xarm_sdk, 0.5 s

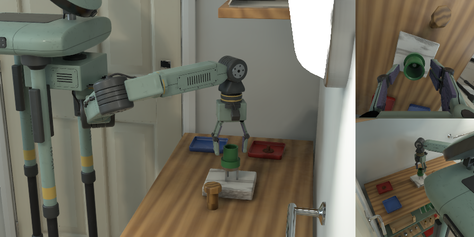R 684 -40 138, 0 0 -100, -93 -38 0, 72. Base. Camera 1030 -1640 776, -29 90 -32, 95 30 -1
arm.set_servo_cartesian([683.8, -39.6, 137.9, -180.0, -0.1, -68.0])
arm.set_gripper_position(509)
base.move(0.0, 0.0, 0.0)

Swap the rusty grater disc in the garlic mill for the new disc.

arm.set_servo_cartesian([674.3, -105.6, 174.5, -180.1, -0.2, -67.9])
arm.set_gripper_position(481)
base.move(0.1, 0.0, 0.0)
